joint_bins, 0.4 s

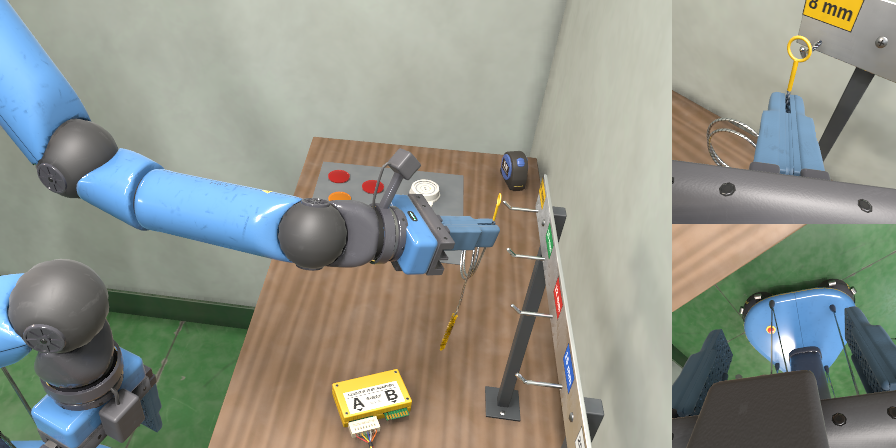R joints -28 21 90 0 -111 28, 500 8 181, 0 0 -100, 0 -100 0, 94. L joints 5 26 69 -66 -44 -111, 741 418 282, 68 70 -22, 72 -70 0, 2. Torso joints 787. Camera 870 -214 799, -36 68 -63, 88 48 2

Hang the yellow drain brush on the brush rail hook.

128 128 128 128 128 128 255 128 130 124 126 129 130 0 128
